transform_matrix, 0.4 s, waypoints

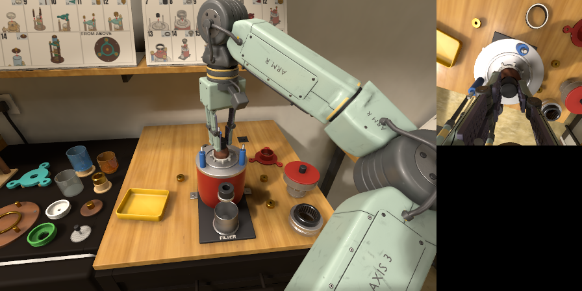R 672 -18 194, 0 0 -100, 41 -91 0, 23. Base. Head -1 35. Camera 244 -2 475, 82 -1 -57, -2 -100 0
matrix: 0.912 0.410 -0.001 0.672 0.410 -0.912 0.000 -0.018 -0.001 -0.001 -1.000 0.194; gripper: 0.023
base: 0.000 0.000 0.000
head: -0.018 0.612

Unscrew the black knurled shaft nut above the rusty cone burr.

matrix: 1.000 -0.012 -0.001 0.672 -0.012 -1.000 0.001 -0.018 -0.001 -0.001 -1.000 0.195; gripper: 0.038
head: -0.020 0.611
